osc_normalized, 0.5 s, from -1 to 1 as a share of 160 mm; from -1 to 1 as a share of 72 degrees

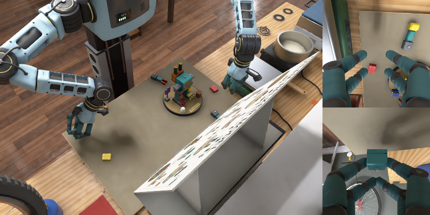R 274 -425 935, -12 -65 -75, 98 -19 0, 25, tips 19 -19 130, 19 22 131, -19 5 126, -19 -5 125. L 553 169 986, 0 0 -100, 3 -100 0, 31, tips 19 24 131, 19 -24 131, -19 -23 131, -19 23 131. Base. Camera 853 -526 1796, -42 40 -81, 67 74 2

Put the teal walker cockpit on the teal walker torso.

[0.393, 0.486, 0.234, -0.001, -0.001, 0.318, 0.82, 0.000, 0.000, 0.000, 0.000, 0.000, 0.000, 0.000, 0.000, 0.000, 0.000, 0.000, 0.000, 0.002, 0.000, -0.001, 0.000, 0.000, 0.000, 0.44, 0.000, 0.000, 0.000, 0.000, 0.000, 0.000, 0.000, 0.000, 0.000, 0.000, 0.000, 0.000, 0.000, 0.000, 0.000]
